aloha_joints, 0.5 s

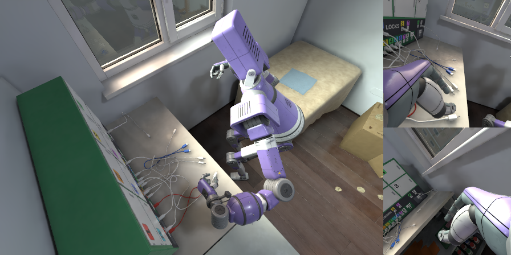R joints -9 16 62 136 111 -74 21, 278 -282 127, 22 91 -36, 97 -24 0, 13, tips 15 27 124, 15 66 125, 6 44 74, -10 41 66. L joints -11 53 59 99 125 -97 -17, 264 408 110, -29 -71 -64, -93 37 0, 12, tips 15 -28 124, 15 -66 126, 6 -43 74, -10 -40 66. Torso joints 343. Base. Camera 266 693 1006, 12 -53 -84, -99 -11 -7
[-0.194, 0.927, 1.032, 1.720, 2.186, -1.693, -0.291, 0.12, 0.015, -0.028, 0.124, 0.015, -0.066, 0.126, 0.006, -0.043, 0.074, -0.010, -0.040, 0.066, -0.150, 0.275, 1.075, 2.375, 1.932, -1.299, 0.361, 0.13, 0.015, 0.027, 0.124, 0.015, 0.066, 0.125, 0.006, 0.044, 0.074, -0.010, 0.041, 0.066, 0.343, 0.000, 0.000, 0.000]

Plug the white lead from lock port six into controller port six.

[-0.151, 0.888, 0.878, 1.638, 2.112, -1.650, -0.438, 0.12, 0.015, -0.028, 0.124, 0.015, -0.066, 0.125, 0.006, -0.044, 0.074, -0.010, -0.040, 0.066, -0.150, 0.275, 1.075, 2.375, 1.932, -1.299, 0.361, 0.13, 0.015, 0.027, 0.124, 0.015, 0.067, 0.125, 0.006, 0.043, 0.074, -0.010, 0.041, 0.066, 0.343, 0.000, 0.000, 0.000]
